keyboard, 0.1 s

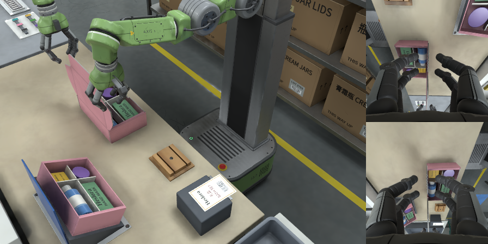R -413 756 1091, 13 98 -16, 79 0 61, 34, tips 19 -25 146, 18 24 146, -18 24 146, -18 -25 147. L -226 754 857, -13 98 17, -79 0 -61, 34, tips 18 25 146, 18 -25 147, -18 -25 146, -18 25 146. Base. Camera 977, 0 70 71, 100 0 0

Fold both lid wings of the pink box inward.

R> d2 f8 s1 L> a2 f9 w1 x1
